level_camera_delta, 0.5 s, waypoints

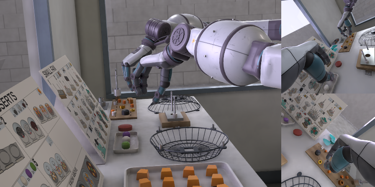R -35 277 1516, -1 100 1, -94 0 -35, 2, tips 22 42 153, 24 73 155, 9 55 81. L 15 239 1166, -24 94 25, 66 35 -67, 40, tips 22 -28 153, 30 -88 154, 6 -88 154. Base. Camera 386, -1 20 98, 100 5 0

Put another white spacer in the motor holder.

R629466374499487499498t500504499i501495499m500500501 L500500500500500500499t500500500i500501500m500501500 B500500500
